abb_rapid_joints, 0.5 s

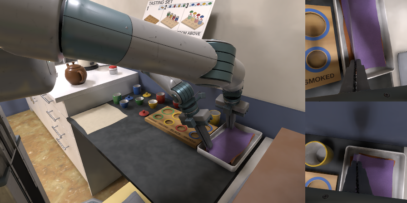R joints 72 10 -108 44 -93 45 21, 817 -104 815, 28 13 -95, 31 -95 -3, 3. L joints 63 3 -100 76 45 -53 109, 634 -158 814, 34 -31 -89, 28 -87 41, 3. Torso joints 838. Base. Camera 183 -604 1331, 36 81 -45, 90 -43 -4
T_ROB_R: MoveAbsJ [72.5,10.2,-107.8,43.7,-92.5,45.4,21.2], vmax, fine, tool0;
T_ROB_R: g_MoveTo 2.6;
T_ROB_L: MoveAbsJ [63.2,3.0,-100.0,76.2,45.0,-53.1,109.2], vmax, fine, tool0;
T_ROB_L: g_MoveTo 3.3;
Set_torso [837.9];
Set_base [0.0,0.0,0.0];

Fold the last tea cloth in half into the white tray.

T_ROB_R: MoveAbsJ [72.8,10.4,-107.8,44.1,-92.5,45.7,21.3], vmax, fine, tool0;
T_ROB_R: g_MoveTo 17.6;
T_ROB_L: MoveAbsJ [63.4,3.1,-99.8,76.6,45.3,-53.5,109.2], vmax, fine, tool0;
T_ROB_L: g_MoveTo 18.4;
Set_base [0.0,-0.1,0.0];
